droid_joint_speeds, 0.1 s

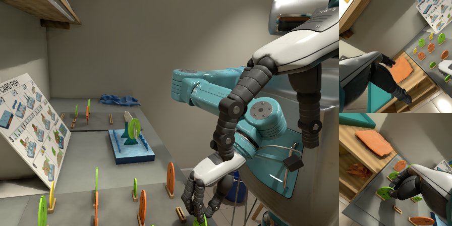R joints 98 -14 -94 96 48 -99 105, 429 149 100, 6 0 -100, 100 4 6, 6, tips 15 36 125, 24 57 126, 6 58 126. L joints -14 113 58 124 95 -79 54, 450 289 317, 0 0 -100, -100 0 0, 96, tips 15 12 123, 21 -106 124, 4 -106 125. Torso joints 225. Base. Camera 623 459 399, -30 -91 -28, -95 29 9

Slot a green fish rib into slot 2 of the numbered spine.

[-0.02, 0.02, -0.02, 0.00, -0.02, 0.02, 0.00, 1.00, 0.000, 0.016, 0.001, 0.001, -0.017, -0.007, 0.000, -0.019, 0.001, 0.00, 0.00, 0.00, 0.00, 0.00, 0.00, 0.00, 0.00, 0.000, 0.000, 0.000, 0.000, 0.000, 0.000, 0.000, 0.000, 0.000, 0.000, 0.000, 0.000, 0.00]
